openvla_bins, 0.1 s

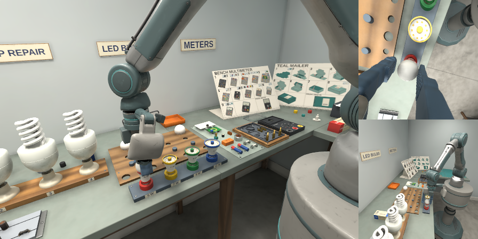R -93 140 487, 8 94 33, 49 25 -84, 50. Base. Camera 385, -6 -93 -37

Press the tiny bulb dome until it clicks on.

128 125 127 128 128 128 143 128 128 128
